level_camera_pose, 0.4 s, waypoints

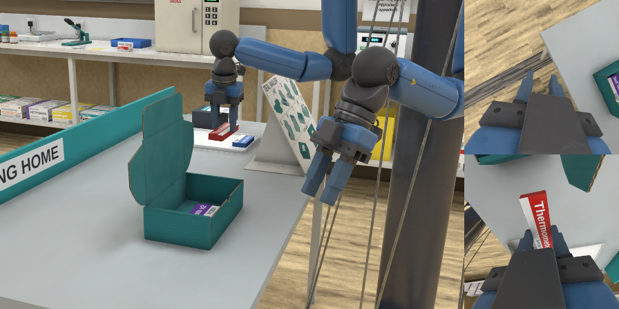R -12 367 1380, 2 99 16, -95 -3 31, 39. L 153 325 805, -38 89 -26, -56 0 83, 34. Base. Camera 546, 1 31 95, 100 -2 0
R497592595502599516405497531039 L538581451462589474444500583034 B500500500

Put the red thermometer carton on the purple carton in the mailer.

R493598560503599516405498531034
